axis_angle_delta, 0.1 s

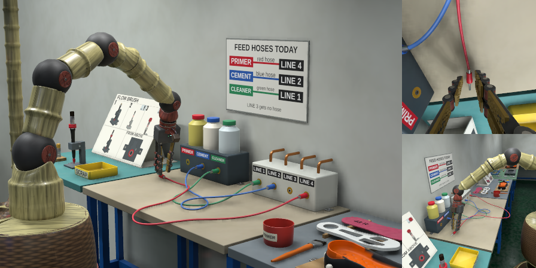R 491 532 45, -6 27 -96, -95 -30 -2, 28. Base. Camera 127 -1887 617, 20 96 -18, 98 -21 -1

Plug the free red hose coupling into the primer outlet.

position: 0.0 -0.1 -1.6; rotation: -0.90 0.41 -0.17 1.1
base: 0.0 0.0 0.0
